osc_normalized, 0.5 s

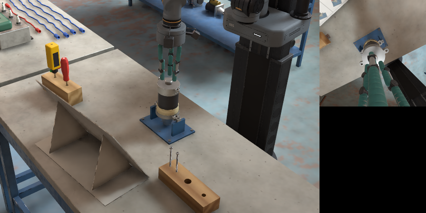R 614 36 1038, 2 0 -100, 9 -100 0, 35. Base. Camera 1743 1045 1953, -60 -56 -57, -69 72 2

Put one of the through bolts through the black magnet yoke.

[0.430, 0.422, -0.063, 0.036, -0.213, 0.383, 0.67, 0.000, 0.000, 0.000]
